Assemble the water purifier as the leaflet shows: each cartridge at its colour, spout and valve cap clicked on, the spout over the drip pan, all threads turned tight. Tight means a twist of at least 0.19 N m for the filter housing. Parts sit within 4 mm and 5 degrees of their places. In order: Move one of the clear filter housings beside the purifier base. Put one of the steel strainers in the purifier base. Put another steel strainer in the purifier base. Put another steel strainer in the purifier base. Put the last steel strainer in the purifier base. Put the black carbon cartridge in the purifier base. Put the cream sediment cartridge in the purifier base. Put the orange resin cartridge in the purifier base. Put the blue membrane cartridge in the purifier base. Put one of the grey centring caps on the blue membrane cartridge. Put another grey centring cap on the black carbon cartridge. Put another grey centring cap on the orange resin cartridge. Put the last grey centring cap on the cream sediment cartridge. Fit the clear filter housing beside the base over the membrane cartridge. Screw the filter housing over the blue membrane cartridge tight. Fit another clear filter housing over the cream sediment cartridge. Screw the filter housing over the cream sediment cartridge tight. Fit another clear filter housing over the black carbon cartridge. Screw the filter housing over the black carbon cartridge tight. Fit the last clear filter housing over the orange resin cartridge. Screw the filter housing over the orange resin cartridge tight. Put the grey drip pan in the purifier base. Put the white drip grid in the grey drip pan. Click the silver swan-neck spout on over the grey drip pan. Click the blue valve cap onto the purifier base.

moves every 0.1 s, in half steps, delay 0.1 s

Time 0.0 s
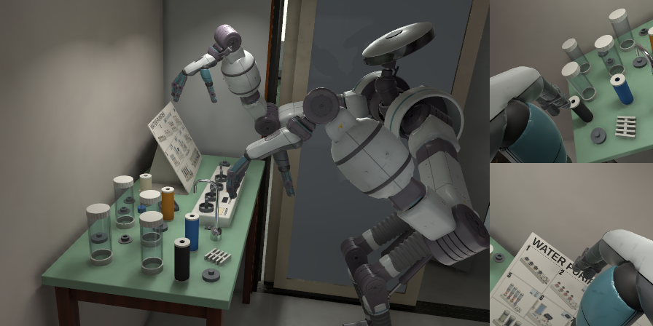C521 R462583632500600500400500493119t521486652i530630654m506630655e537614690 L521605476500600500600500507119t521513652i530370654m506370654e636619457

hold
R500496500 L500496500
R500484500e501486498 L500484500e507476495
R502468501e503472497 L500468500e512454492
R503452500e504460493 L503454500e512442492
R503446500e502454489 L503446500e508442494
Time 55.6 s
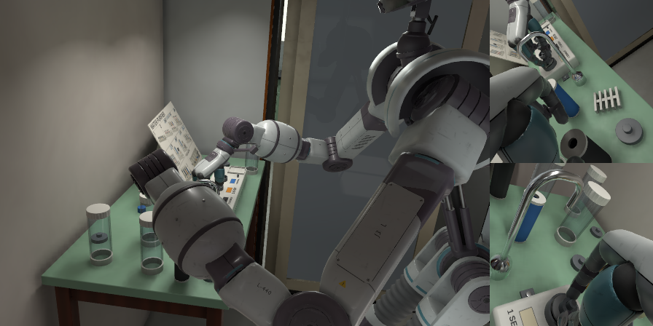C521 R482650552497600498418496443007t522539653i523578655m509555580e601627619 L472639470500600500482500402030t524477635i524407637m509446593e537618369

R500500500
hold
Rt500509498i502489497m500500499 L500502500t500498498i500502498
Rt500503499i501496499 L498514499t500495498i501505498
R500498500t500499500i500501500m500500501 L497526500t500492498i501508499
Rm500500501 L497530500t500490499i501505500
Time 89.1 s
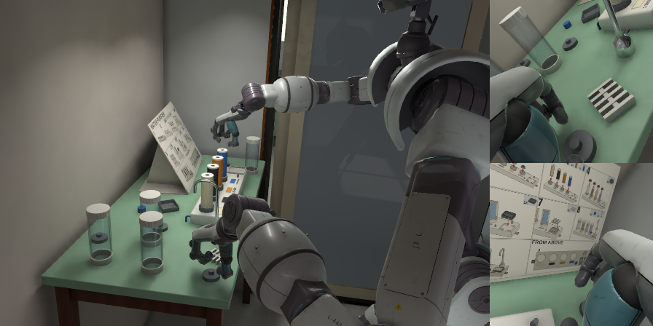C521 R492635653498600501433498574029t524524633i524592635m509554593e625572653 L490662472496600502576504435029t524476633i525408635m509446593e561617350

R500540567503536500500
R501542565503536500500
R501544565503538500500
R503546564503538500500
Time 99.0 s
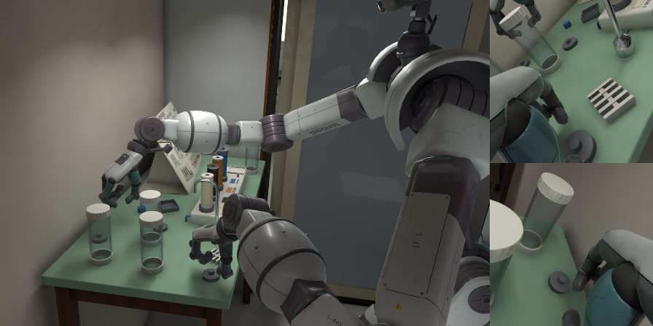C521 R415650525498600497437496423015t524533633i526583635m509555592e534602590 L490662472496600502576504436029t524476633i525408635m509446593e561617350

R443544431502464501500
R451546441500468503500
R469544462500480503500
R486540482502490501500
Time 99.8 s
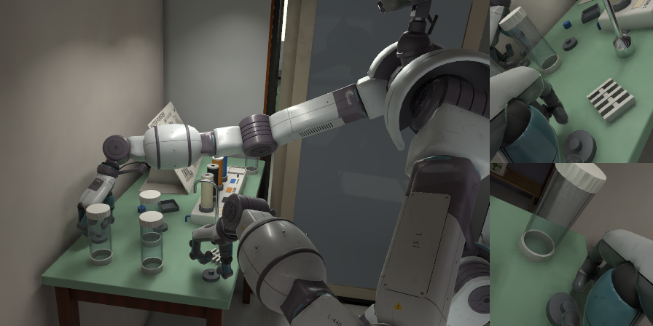C521 R405663513498600497457496410015t524533633i526583635m509555592e521597565 L490662472496600502576504435029t524476633i525408635m509446593e561617350

R500510497i500498500
R500518497t500504500i500495500
R500524500t500507500i501492500
R499522502t500510500i501490500
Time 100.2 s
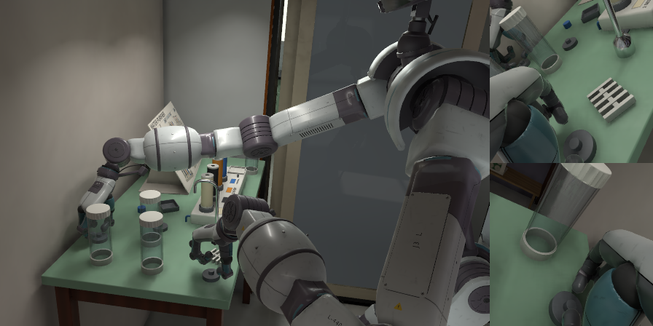C521 R405666513498600497457496410010t524536633i526579635m509555592e521598564 L490662472497600502576504435029t524476633i525408635m509446593e561617350

R500514500t500509500i501495500
R501508498t500500501
Rt500496499i500499499m500500499
Rt501499498i501495497m500499496
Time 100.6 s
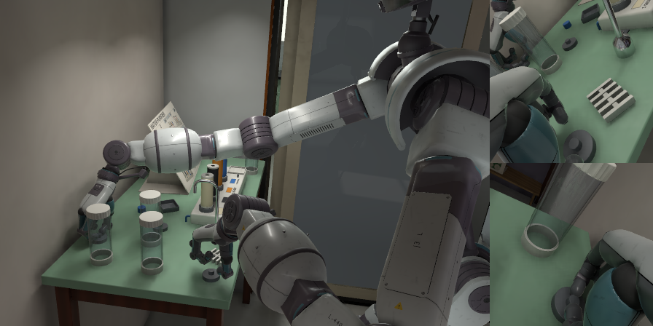C521 R405667512498600496457496410003t524541633i527574635m509555592e521598563 L490662472496600502576504435029t524476633i525408635m509446593e561617350

Rt501503498i501493497
Ri501495498m500500496
Rt501507499i501493499m500500496
Ri501493498m500500496
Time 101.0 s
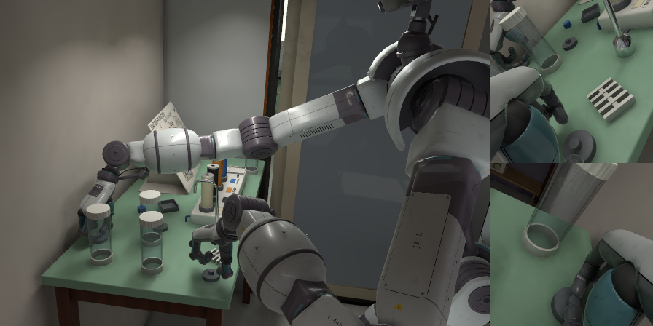C521 R405667512498600497457496410002t524541631i527572634m509554587e521598563 L490662472496600502576504435029t524476633i525408635m509446593e561617350

Rm500500496
R500502503t501508498i501492497m500500496
R502486504e501494517
R506464511500496500500m500500496e504492532
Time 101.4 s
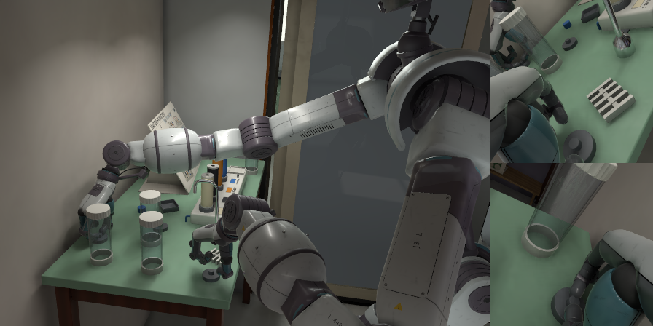C521 R405666513499600497457496410001t524541632i527571635m509554582e521598564 L490662472497600502576504435029t524476633i525408635m509446593e561617350

R522442533500488500500e512492556
R542436555498482499500e523496574
R554440572498480499500m500502498e532498582
R557448577498478499500e535498579
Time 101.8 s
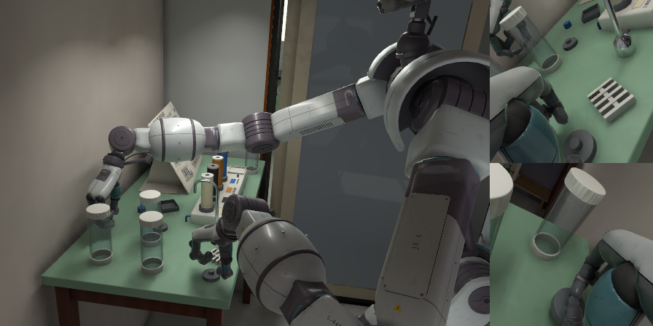C521 R412654522498600497466496406002t524541633i527571635m509555579e525597578 L490662472496600502576504435029t524476633i525408635m509446593e561617350

R559458581498478499500e533496574
R559460581500478497500
R562458578500478497500
R567460575498478496500
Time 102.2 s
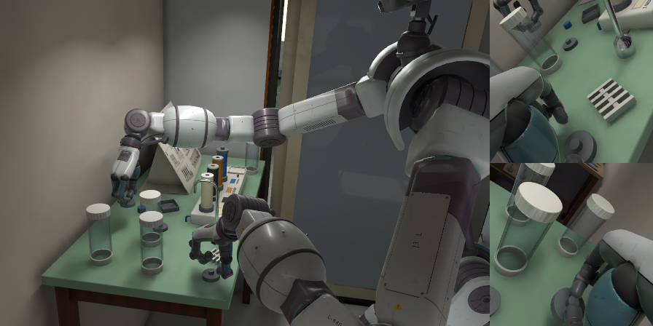C521 R424645538498600497481496402002t524541633i527571635m509556578e533596594 L490662472497600502576504435029t524476633i525408635m509446593e561617350

R573460572498478496500
R574458568500478497500
R579458562500478497500
R583460557500478497500e547488562
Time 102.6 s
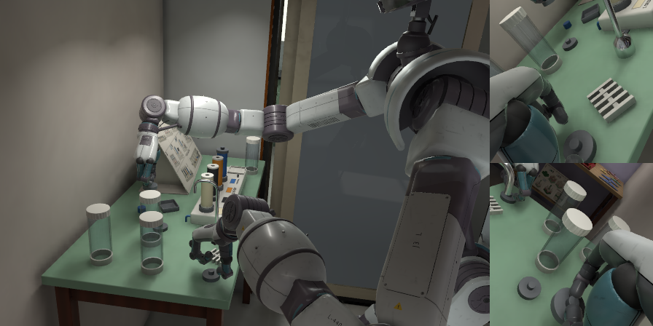C521 R439636552499600496496496400002t524541633i527571635m509556578e543596607 L490662472497600502576504435029t524476633i525408635m509446593e561617350

R585460551500478497500e549486562
R587458547500478497500e549486559
R591460542498478496500
R593460539498476496500
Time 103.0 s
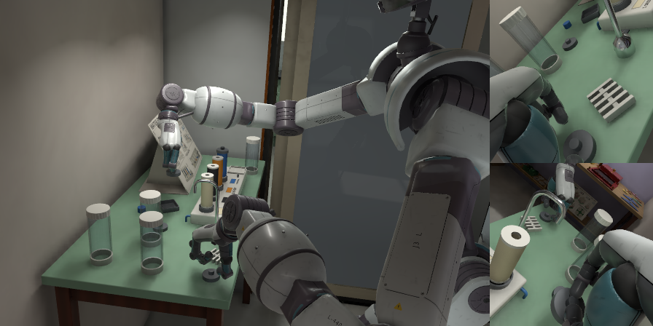C521 R457628562499600496512496401002t524541633i527571635m509556578e554593620 L490662472497600502576504435029t524476633i525408635m509446593e561617350

R595460538500476497500
R596466534500478497500
R591476532498480496500
R583492530498482496500
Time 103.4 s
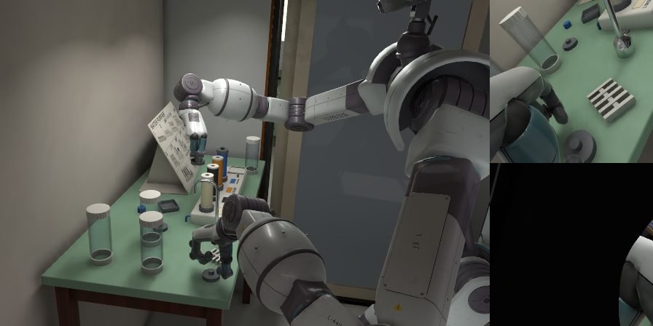C521 R476621569500600496527496404002t524541633i527571635m509556578e566591630 L490662472497600502576504435029t524476633i525408635m509446593e561617350

R555512522500486497500e540494524
R528526511500492497500
R509522502
R503512500
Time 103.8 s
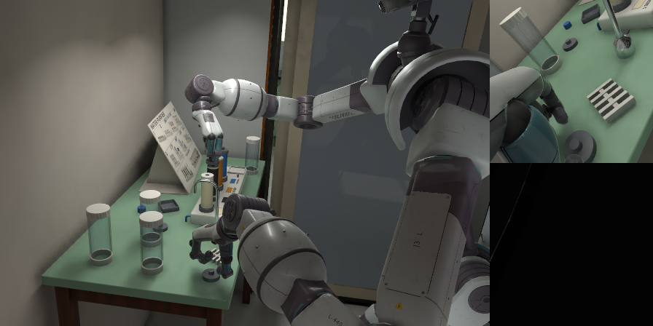C521 R484624572501600496533496406002t524541633i527571635m509556578e572591633 L490662472497600502576504435029t524476633i525408635m509446593e561617350

hold
hold
hold
hold
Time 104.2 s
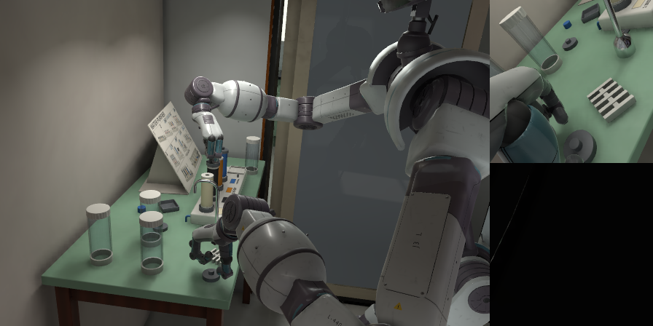C521 R485624572501600496533496406002t524541633i527571635m509556578e572591633 L490662472496600502576504435029t524476633i525408635m509446593e561617350

R500504500
R499508502
R499510502
R500510500
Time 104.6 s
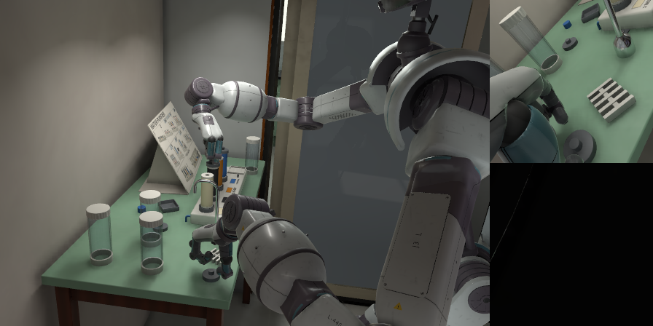C521 R484626572501600496533496406002t524541633i527571635m509556578e572592633 L490662472497600502576504435029t524476633i525408635m509446593e561617350

R500510500
R500510500
R500508500
hold
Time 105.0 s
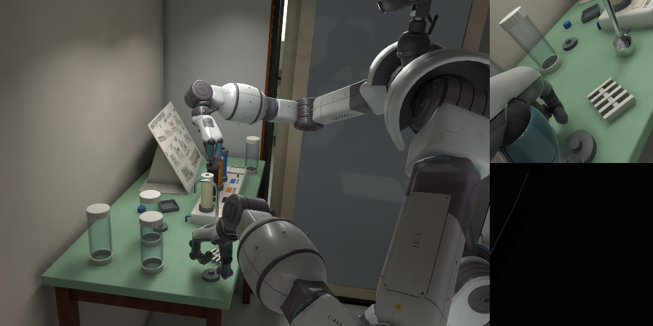C521 R484628572502600496533496406002t524541633i527571635m509556578e573593633 L490662472497600502576504435029t524476633i525408635m509446593e561617350

hold
Rt501506498i501494497
R498500499t500502499i500498499
Rt500499500i500501500
hold
Rt500499500i500501500
R500496500t500499500i500501500
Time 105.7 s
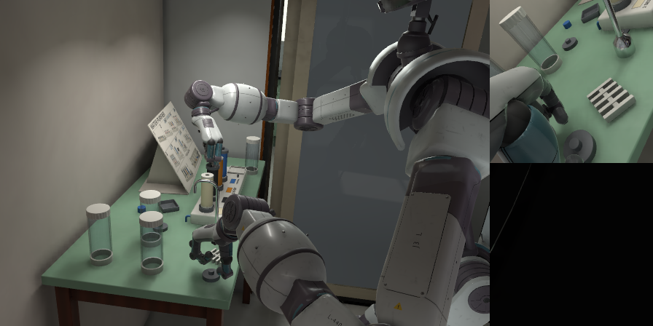C521 R484627572501600496533496406005t524539633i527573635m509556578e573593633 L490662472497600502576504435029t524476633i525408635m509446593e561617350

R495480496500498500500t500497500i499503500
R486464485500492500500t501493501i499509500m500499504
R462472459500480500500t501492501i499510500m500498509
R436494430501470498500t500496500i499507500m500499510e398496437
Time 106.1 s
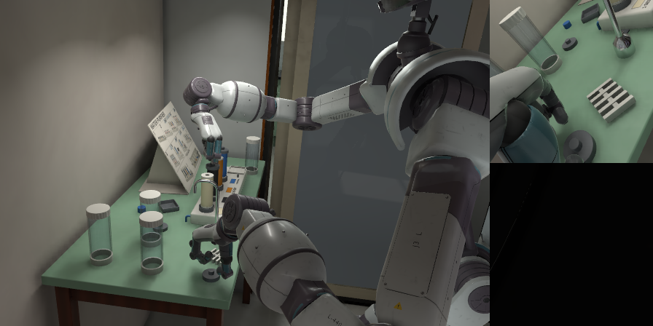C521 R482623570501600496537496407012t524535633i526579635m509555580e566592630 L490662472496600502576504435029t524476633i525408635m509446593e561617350

R421516414501464498500t499500500m500499509e383480427
R418526412501462498500t500502500m500500506e386462427
R421532417502462501500t500501500e393460419
R427538420502464501500m500500502e399464412
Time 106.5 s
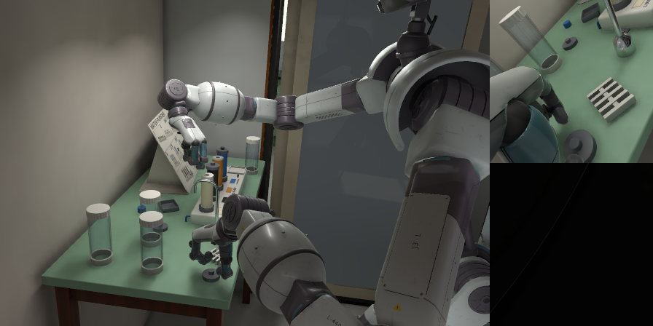C521 R467626553504600496559495419015t524533633i526583635m509554591e543586613 L490662472496600502576504436029t524476633i525408635m509446593e561617350

R431548424500464503500e409468407
R436564430500464503500e418480399
R445584441502462501500e430484401
R456594453502464501500e441494403
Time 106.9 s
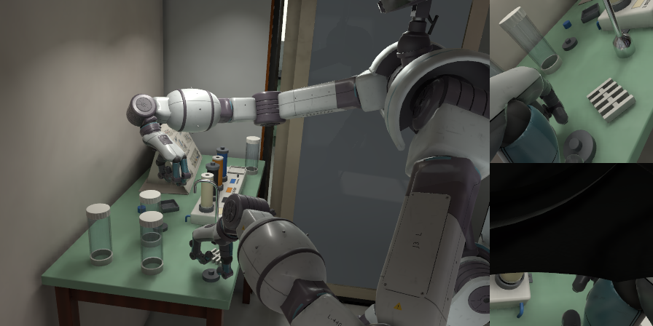C521 R453637538505600497578494438015t524533633i526583635m509554592e525581593 L490662472496600502576504436029t524476633i525408635m509446593e561617350

R471600469502468504500e460510415
R485594481502474504500e479522431
R495580493502484504500e490524454
R501560498502494501500e498522475
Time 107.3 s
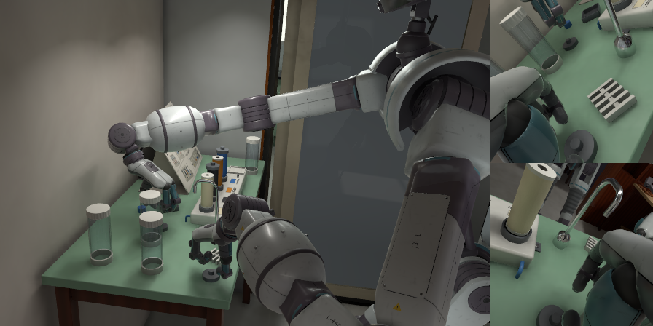C521 R448657532505600498589495456015t524533633i526583635m509554592e519584577 L490662472496600502576504435029t524476633i525408635m509446593e561617350

R499530502
hold
hold
hold
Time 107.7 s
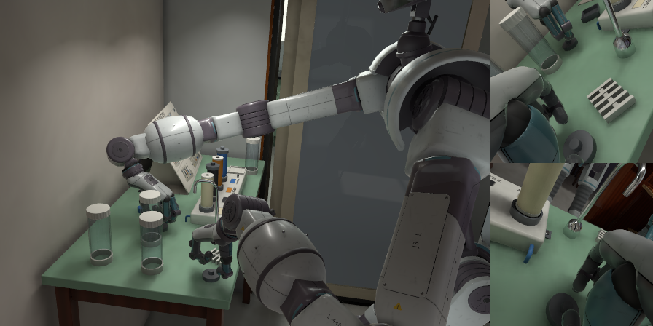C521 R447662532505600499590495457015t524533633i526583635m509554592e519585575 L490662472496600502576504435029t524476633i525408635m509446593e561617350

R503510500t500503500i500497500
R502520501499500502500t500506500i501493500
R502526501t500510500i501490500
R500522500t500499500i500499500
